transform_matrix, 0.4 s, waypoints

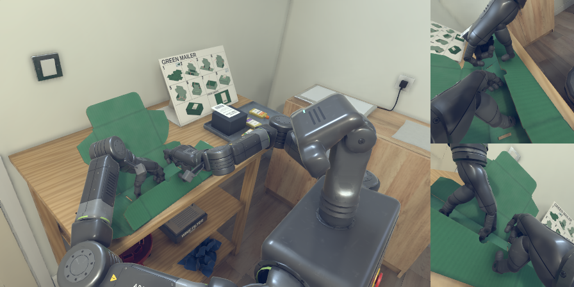R 550 -48 911, 41 0 -91, 91 1 41, 28, tips 16 17 106, 16 78 107, 6 43 75, -10 40 66, -22 39 60. L 562 41 877, -9 -3 -100, -8 100 -2, 76, tips 14 -1 124, 21 -92 125, 3 -92 125, -12 -93 122, -28 -94 107. Base. Camera 10 451 1531, 50 -66 -56, -75 -65 9
right matrix: -0.006 0.913 0.407 0.550 1.000 0.006 0.002 -0.048 -0.001 0.407 -0.913 0.911; gripper: 0.028; thumb: 0.016 0.017 0.106; index: 0.016 0.078 0.107; middle: 0.006 0.043 0.075; ring: -0.010 0.040 0.066; little: -0.022 0.039 0.060
left matrix: -0.993 -0.075 -0.087 0.562 -0.073 0.997 -0.029 0.041 0.089 -0.022 -0.996 0.877; gripper: 0.076; thumb: 0.014 -0.001 0.124; index: 0.021 -0.092 0.125; middle: 0.003 -0.092 0.125; ring: -0.012 -0.093 0.122; little: -0.028 -0.094 0.107
base: 0.000 0.000 0.000

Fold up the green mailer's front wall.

right matrix: -0.004 0.913 0.408 0.541 1.000 0.004 0.000 -0.049 -0.001 0.408 -0.913 0.915; gripper: 0.029; thumb: 0.016 0.016 0.106; index: 0.016 0.077 0.107; ring: -0.010 0.040 0.067; little: -0.021 0.039 0.060
left matrix: -0.992 -0.071 -0.104 0.561 -0.069 0.997 -0.028 0.042 0.106 -0.021 -0.994 0.865; gripper: 0.074; thumb: 0.015 -0.003 0.125; middle: 0.004 -0.092 0.126; little: -0.028 -0.095 0.107
